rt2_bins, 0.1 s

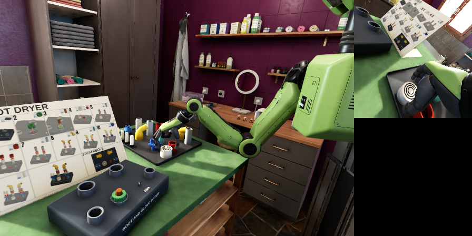R 581 -136 54, 0 0 -100, 100 6 0, 68, tips 15 5 124, 24 89 125, 6 88 125, -10 40 66. Base. Camera 438 636 431, 13 -95 -30, -98 -16 7

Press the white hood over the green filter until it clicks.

0 128 128 124 128 128 128 74 128 128 128 128 128 128 128 128 128 128 128 128 128 128 128
